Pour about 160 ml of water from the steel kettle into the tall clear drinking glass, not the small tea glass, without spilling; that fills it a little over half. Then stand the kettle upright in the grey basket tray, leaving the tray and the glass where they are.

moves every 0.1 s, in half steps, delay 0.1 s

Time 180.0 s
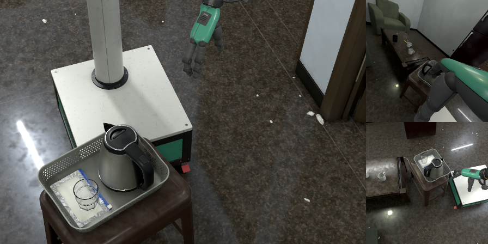C552 R530841579512599491440500420119t521486652i530630654m506630655

hold
R497502495t500506501i500494501m500494500
R492504488t500511501i500489501m500488500
R483508475500502500500t500511501i500488501m500488500
R472512458499504498500t500512500i500489500m500488500
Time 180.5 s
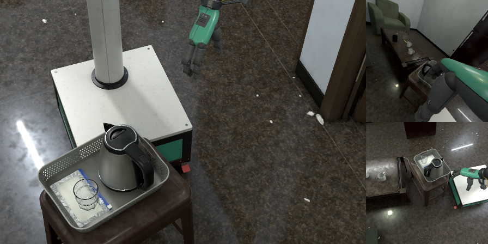C552 R528842576512599491440500420102t522496653i530619655m506620654

R460520442499506498500t500512500i500489500m500488500
R449526429497506499500t500512500i500490500m500488500
R445528420496506497500t500506500i500490500m500489500
R442528415496506497500t500509500i500496500m500498500
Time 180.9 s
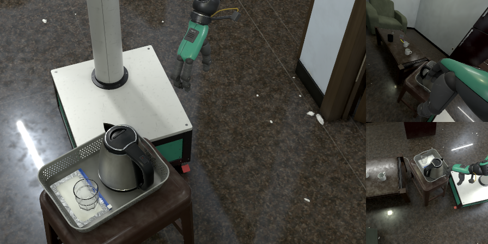C552 R518847561513599491437501423076t521509653i530606655m506606655

R441528413496508497500t500501500i500500499m500498500
R441530413495508498500t500503500i500498500m500498500
R442530415495508498500t500509500i500492500m500494500
R442528415494508496500t500502500i500497500m500498500
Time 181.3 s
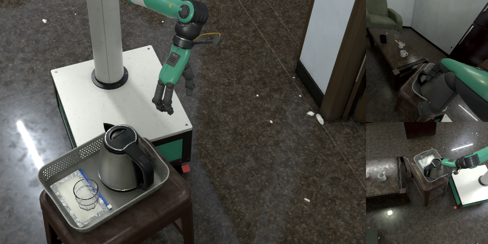C552 R505854542515598489433502426068t522514653i530602655m506602655

R441528413494508496500t500508500i500495500m500497500
R440530414495508498500t500496500i500503500m500502500
R442528415493510499500m500501500
R444528418493510499500
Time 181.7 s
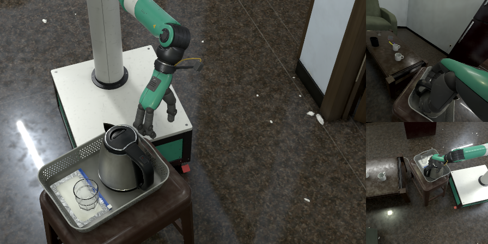C552 R492860523516598485428502430065t521516653i530601655m506602655

R450524426495508498500
R458520438495506498500
R471514454495506498500
R481510471496504500500
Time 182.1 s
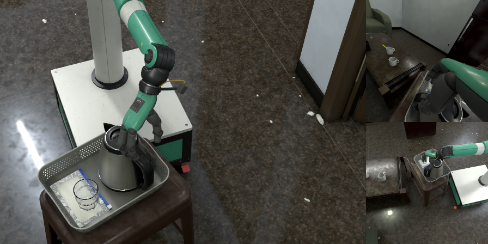C552 R483865510518597482425501434068t521514653i530602655m506602655

R490504485
hold
hold
hold
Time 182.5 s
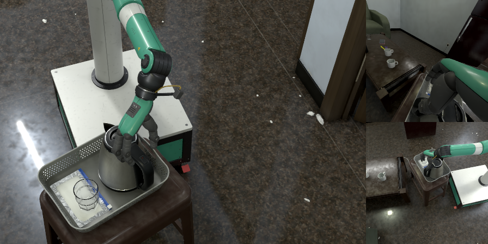C552 R482866508517597481425500434068t521514653i530602655m506602655

R500508500
R499518503
R495532513
R492544524500498500500
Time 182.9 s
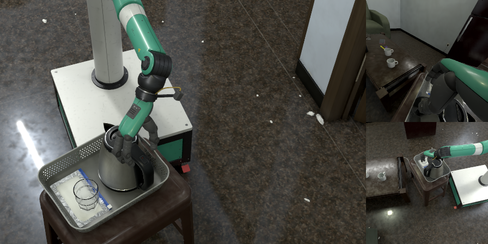C552 R481870509517597481425500434068t521514653i530602655m506602655

R488550530498496501500
R488556530500496500500t500503500i500497500m500497500
R496558515t500506500i500495500m500495500
R504558500m500495500
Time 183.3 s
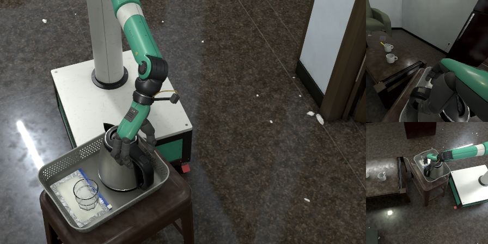C552 R480882514517597481426500432063t522516653i530600655m506600655

R508552494t500504500i500495500m500495500
R507546492t500499500i500499500m500499500
R507534492t500507499i500495499m500497499
R504522496t500501500i500498500m500499500
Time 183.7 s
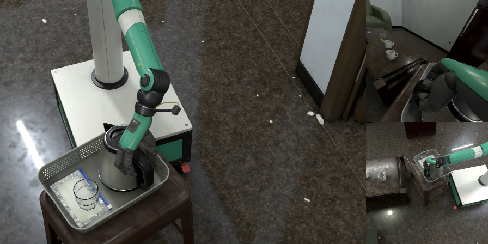C552 R481892513517597481426500433056t522519653i530596655m506596654

Rt500504500i500496500m500498500
Rt500511498i500492499m500495499
R500500500t500502500i500498500m500498500
Rt500503500i500496500m500496500
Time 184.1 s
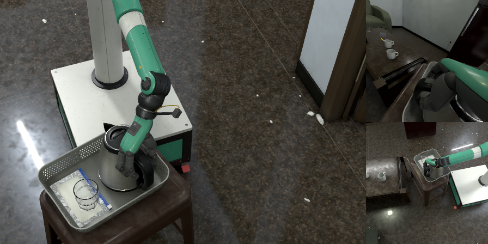C552 R482893513517597481426500433041t522528652i530588654m506591654

Rt500501501i500497501m500496501
hold
Rt500503500i500495500m500495500
Rt500504500i500494500m500495500
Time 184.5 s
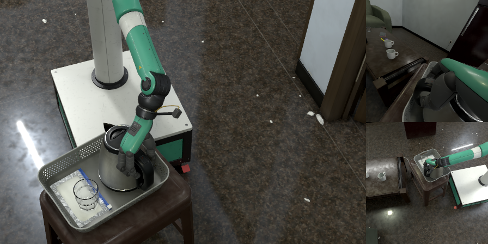C552 R482893512517597481426500433037t522529653i530585655m506587655

Ri500494500m500495500
Rt500504500i500495500m500495500
Rt500504500i500494500m500495500
Rt499504500i500494500m500495500
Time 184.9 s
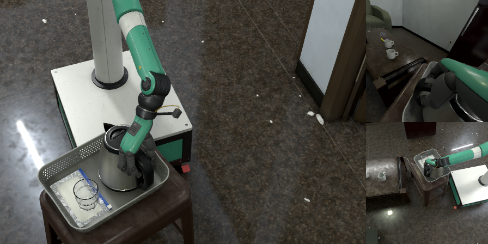C552 R482893513517597481426500433026t522533653i530578655m506581655

Rt499504500i500494500m500495500
Rt500504500i500494500m500495500
Rt500504500i500496500m500495500
Rt500504500i500499499m500495500
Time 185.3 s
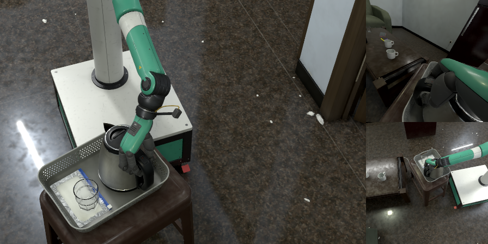C552 R482893512517597481426500433015t521538653i530573655m506575655

Rt500504500i500500499m500495500
Rt500499500m500495500
Rm500495500
Rm500495500
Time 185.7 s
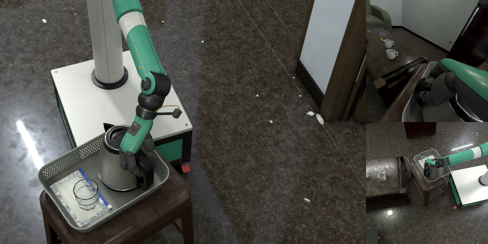C552 R482893513517597481426500433012t521538653i530574655m506569655

Rt500507499i500496499m500499499
Rt501516496i500491497m500498498
Rt502517495i500490496m500498497
Rt502516495i500490496m500497498
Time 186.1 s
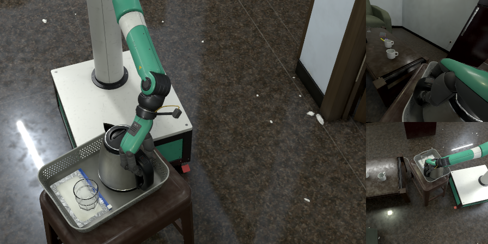C552 R482894513517597481426500433002t522546652i530571654m506566653

Rt501515495i500489496m500496498
Rt501516494i500488496m500496498
R500496500499498498500t501518493i500486495m500495498
Rt501520492i500486494m500494497
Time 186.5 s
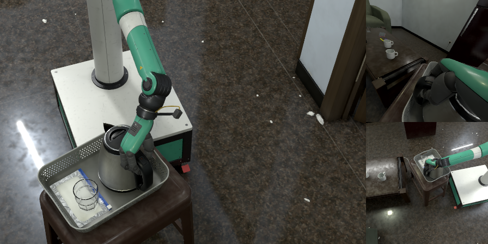C552 R482894513516597480426499433000t523550650i529568653m506565652

Rt502522491i500484493m500493497
hold
R498494501
R496492502499498494500
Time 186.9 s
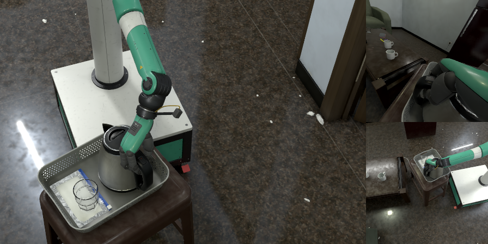C552 R481893513516597480426498433000t523551650i530567652m506564652

R494488505496500491500t501518493i499487495m501495498
R491482509493500490500t500512496i499491497m500497499
R489478514492500488500
R486474516490500489500t502515495i500488496m500498499
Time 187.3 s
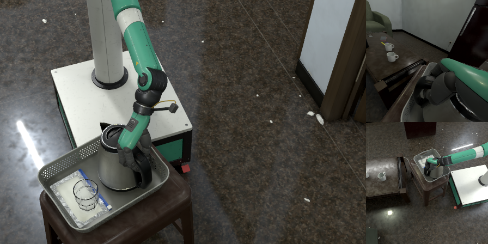C552 R480890515522594475426499433000t522551650i529568653m506563652

R482474518488500488500t503518492i500486494m500497498
R478468520488502488500t504522491i500484493m500496497
R479468521488502488500t503521491
R480472519486502489500i500483494m500495498
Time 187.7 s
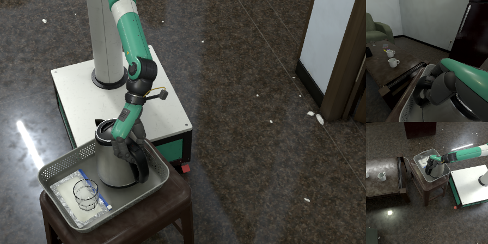C552 R476885518529589466425499434000t522552649i529567652m506563651

R478476520487502491500
R480474519488504490500
R484470512489504492500
R487464504490502494500
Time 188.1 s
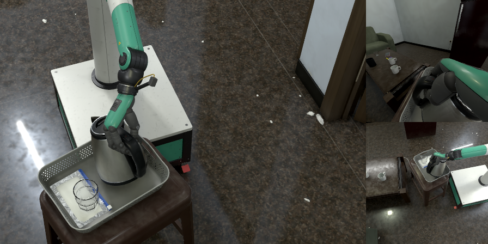C552 R472880522536583456423499436000t521552649i530567653m506562652

R491458495493502495500
R495454489494502496500
R497448481494502496500t506521492i499484493
R502448477496502497500
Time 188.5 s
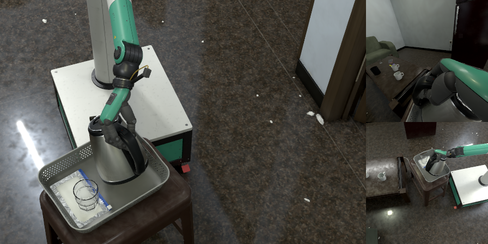C552 R471871519540577450423499437000t521552649i530567653m506562652

R508448471497500499500
R511450468496500497500
R512450465499498498500
R512456465499496498500
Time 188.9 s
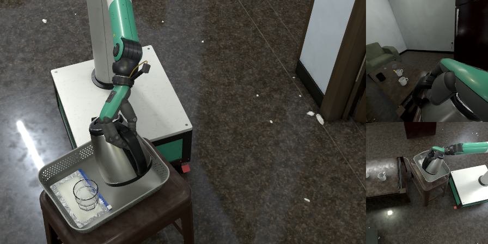C552 R473861512543573447423499437000t521552649i529567652m506562652

R514456462497494499500
R514460460497494499500
R511462459498492496500
R508468462498492496500t507520492i500483493m501496497
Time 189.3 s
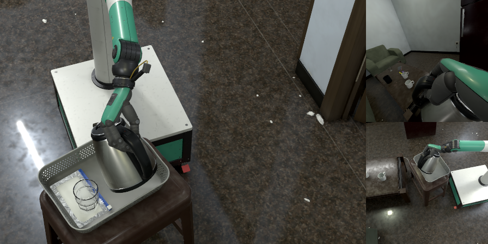C552 R477854503548570447426500433000t521552649i529567652m506562652

R507470461496492497500
R506474462496490497500
R502478463496490496500
R500482464497490495500
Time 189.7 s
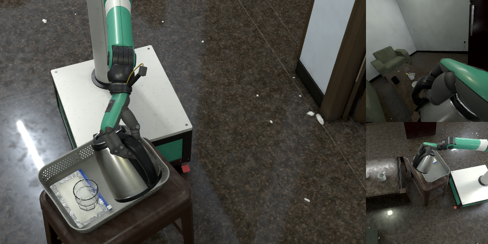C552 R479849494555565447431500428000t521552649i528567652m507561651

R498486465498490496500
R498486465496488497500
R497492470497488495500
R495494471497490495500
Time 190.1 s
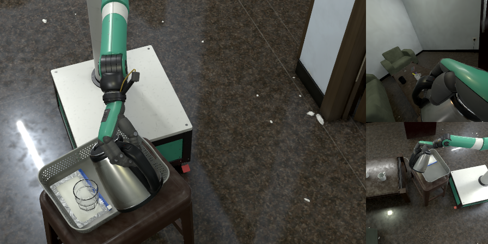C552 R479848486562561451438501422000t521552649i528567652m507561651

R494496474498490496500
R493496477498490496500
R495498480498492496500
R496500482498492496500
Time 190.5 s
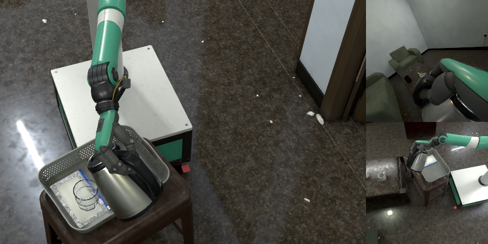C552 R478848481568557454444501417000t521552649i528567652m507561651

R495500485499492498500
R496500487499494498500
R496500491499496498500
R495498494499496498500
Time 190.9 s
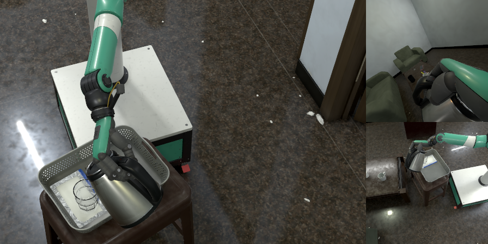C552 R478850478573554457448501415000t521552649i528567652m507561651

R496496496500496500500
R497498499
hold
R498494501
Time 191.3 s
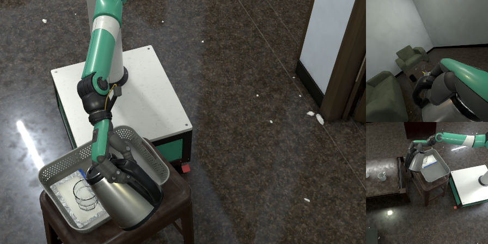C552 R478850477573553458449502414000t521552649i528567652m507561651

hold
hold
hold
hold
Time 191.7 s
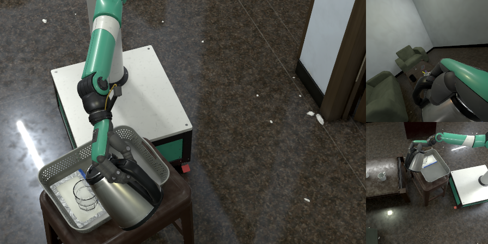C552 R478850477573553458449502414000t521552649i528567652m507561651

hold
R498492501
hold
hold
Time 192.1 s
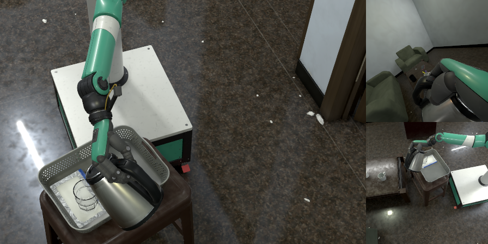C552 R478850477573553458449502414000t521552649i528567652m507561651

hold
R496496502498500501500
R495496503497500499500
R493498504498500496500
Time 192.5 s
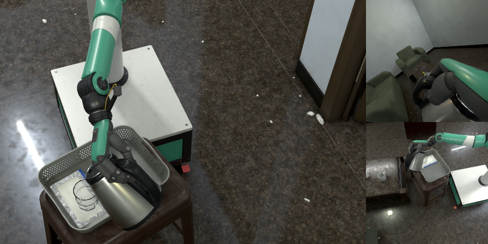C552 R477850477574552457449501414000t521552649i528567652m507561651

R491500504497500495500
R489504505496500493500
R487506506496500491500
R488506508496500491500
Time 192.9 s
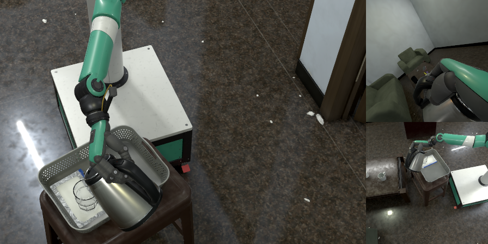C552 R476852478577546455449501414000t521552649i528567652m507561651

R488508508494502492500
R486506507494502492500
R486504507496500491500
R487502506496500491500
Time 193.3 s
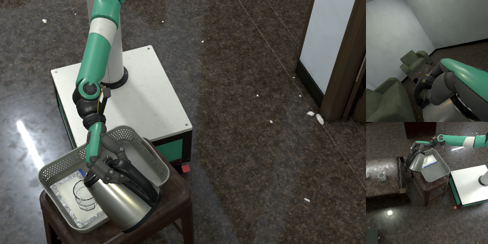C552 R473854480579538453449501414000t522552649i528567652m507561651

R489502505496500493500
R493500504497500495500
R496498502
hold
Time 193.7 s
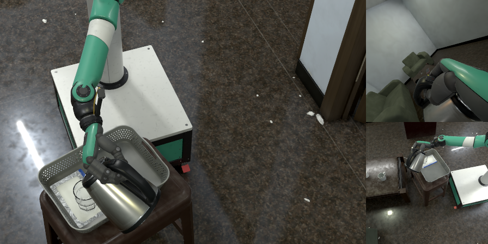C552 R472855480581534452449501414000t522552649i528567652m507561651

R499496503500500500500
R498494501
hold
hold
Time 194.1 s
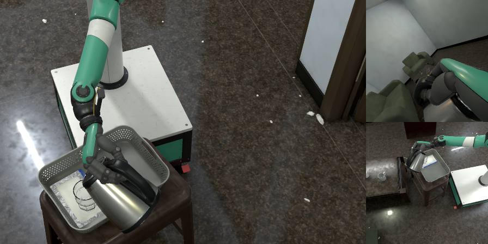C552 R472855480581534452449502414000t522552649i528567652m507561651

hold
hold
hold
hold
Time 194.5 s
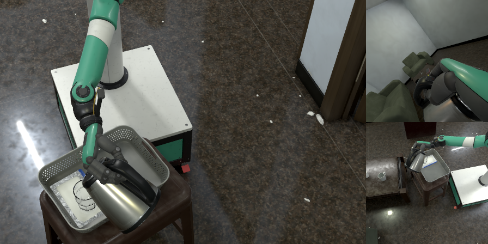C552 R472855480581534452449502414000t522552649i528567652m507561651

hold
hold
hold
Rt507520492
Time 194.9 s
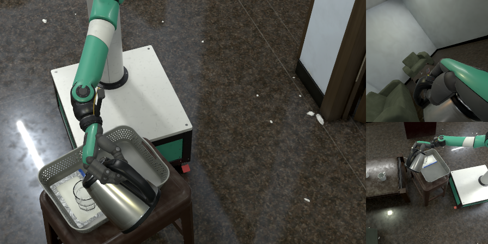C552 R472855480581534452449502414000t522552649i528567652m507561651

hold
hold
hold
hold
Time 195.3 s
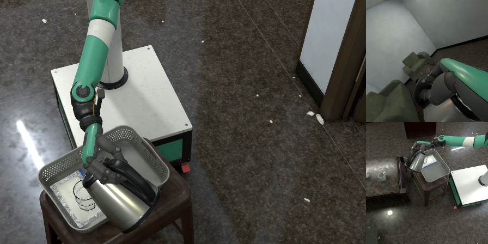C552 R472855480581534452449502414000t522552649i528567652m507561651

hold
hold
hold
hold
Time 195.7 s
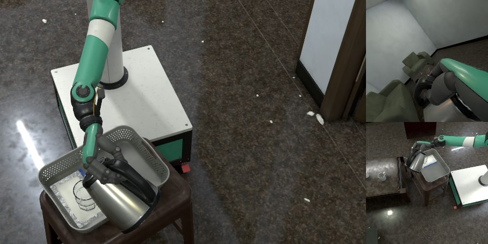C552 R472855480581534452449502414000t522552649i528567652m507561651

hold
hold
hold
hold
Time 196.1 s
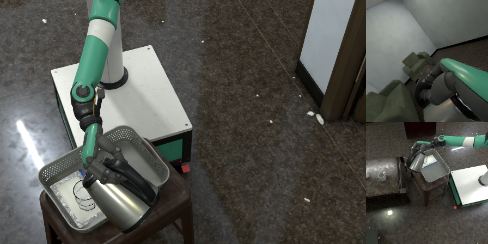C552 R472855480581534452449502414000t522552649i528567652m507561651

hold
hold
hold
hold
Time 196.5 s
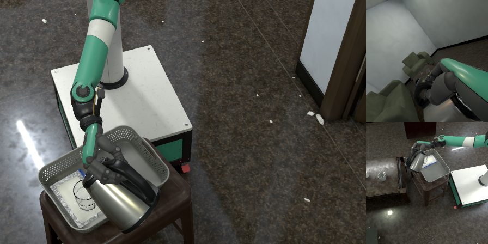C552 R472855480581534452449502414000t522552649i528567652m507561651

hold
hold
hold
hold
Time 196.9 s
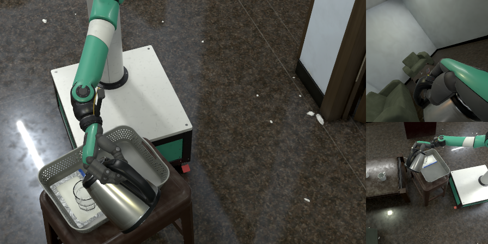C552 R472855480581534452449502414000t522552649i528567652m507561651

hold
hold
hold
hold
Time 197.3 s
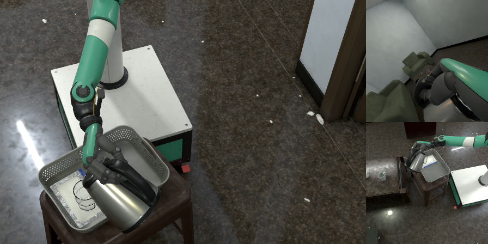C552 R472855480581534452449502414000t522552649i528567652m507561651

hold
hold
hold
R498496501498500496500
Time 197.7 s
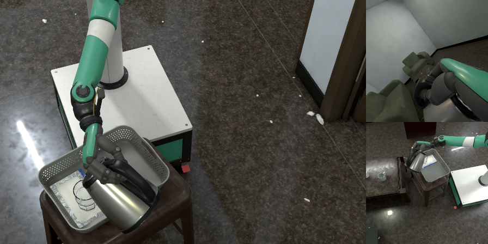C552 R472855480581534452449502414000t522552649i528567652m507561651

R499496503497500495500
R497498504496500493500
R497498504496500493500
R496500502494500492500
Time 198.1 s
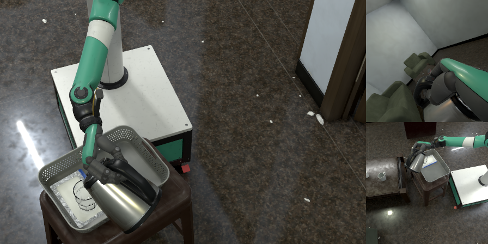C552 R471855481583529451449502414000t522552649i528567652m507561651

R496498502494500492500
R496498502496500493500
R496494502497500495500
R498494501498500496500
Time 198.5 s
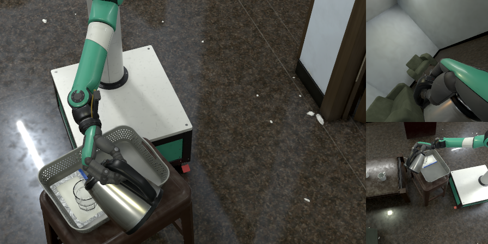C552 R471855481584523450449502414000t522552649i528567652m507561651

hold
hold
hold
hold
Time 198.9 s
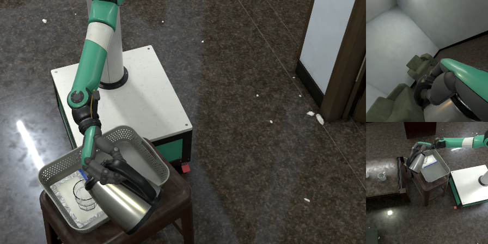C552 R471855481584522450449502414000t522552649i528567652m507561651

hold
hold
hold
hold
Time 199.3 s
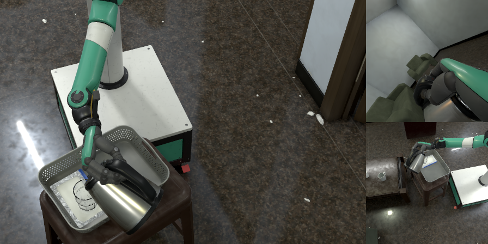C552 R471855481584522450449502414000t522552649i528567652m507561651

R495496503498500496500
R493496504497500495500
R493496504497500495500t507519493i501482493
R494496505497498495500
